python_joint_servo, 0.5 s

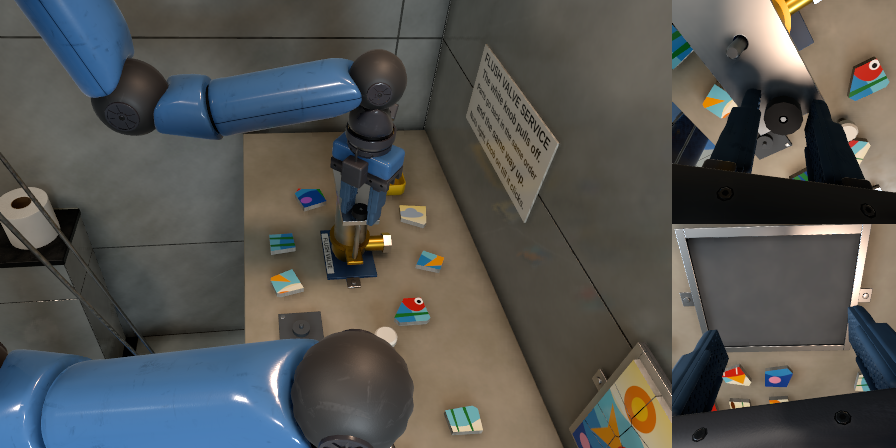R joints 24 -11 125 0 -114 -24, 328 -324 198, 0 0 -100, 0 100 0, 94. L joints -16 13 91 0 -104 -124, 501 99 164, 0 0 -100, 64 -76 0, 36. Torso joints 827. Base. Camera 253 -473 722, 25 68 -69, 96 -29 6
right.servo_j([0.414, -0.201, 2.184, 0.001, -1.982, -0.414])
right.gripper.move(0.094)
left.servo_j([-0.271, 0.233, 1.584, 0.001, -1.816, -2.170])
left.gripper.move(0.036)
torso.move(0.827)
base.move(0.000, 0.000, 0.000)

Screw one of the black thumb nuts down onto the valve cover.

left.servo_j([-0.270, 0.231, 1.588, 0.000, -1.817, -1.069])
